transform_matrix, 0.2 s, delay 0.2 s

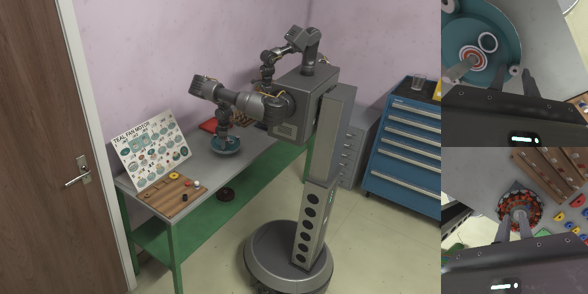R 448 -367 184, 0 1 -100, 73 -68 -1, 19. L 456 77 76, 0 0 -100, -54 84 0, 34. Base. Camera -487 1381 1121, 50 -67 -55, -80 -59 0
right matrix: 0.683 0.730 -0.003 0.448 0.730 -0.683 0.006 -0.367 0.002 -0.006 -1.000 0.184; gripper: 0.019
left matrix: -0.844 -0.536 -0.001 0.456 -0.536 0.844 0.000 0.077 0.001 0.000 -1.000 0.076; gripper: 0.034
base: 0.000 0.000 0.000

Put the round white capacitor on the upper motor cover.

right matrix: 0.683 0.730 -0.002 0.448 0.730 -0.683 0.005 -0.367 0.002 -0.005 -1.000 0.185
left matrix: -0.785 -0.620 0.000 0.451 -0.620 0.785 0.000 0.102 0.000 0.000 -1.000 0.120; gripper: 0.041
